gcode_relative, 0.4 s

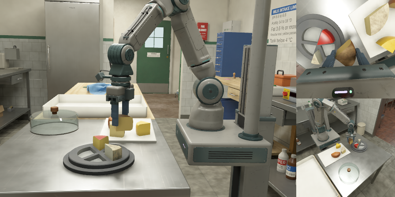R 414 224 106, 0 -1 -100, -43 -90 0, 57. Camera 356 1150 345, -4 -98 -17, -100 3 3

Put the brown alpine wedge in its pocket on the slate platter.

G91 G1 X17.4 Y66.7 Z-9.6 A0.5 B0.0 C-30.6 S55.2
